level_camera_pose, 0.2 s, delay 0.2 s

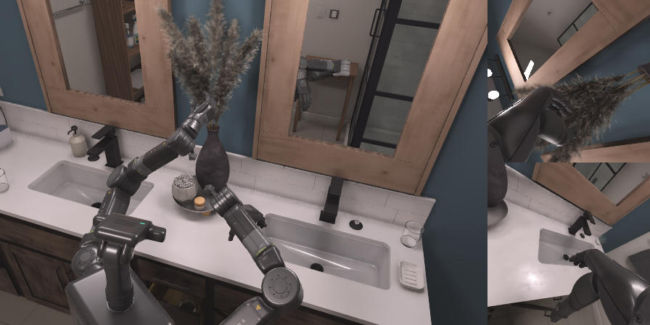R 54 924 893, 0 100 0, 74 0 68, 96, tips 15 -12 123, 21 106 124, 4 106 125, -13 107 122, -28 104 102. L -124 619 1225, -31 -13 94, -93 25 -27, 29, tips 15 -25 124, 21 -68 126, 4 -68 125, -12 -69 122, -27 -71 109. Camera 1182, 3 58 81, 100 -6 0
R514731473500600500574500568096t500500500i500500500m500500500r500500500l500500500 L469655556469487594407525473029t500500500i500500500m500500500r500500500l500500500

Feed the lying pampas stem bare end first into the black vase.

L463657542484486598404525488029t500501500i500501500m500499500
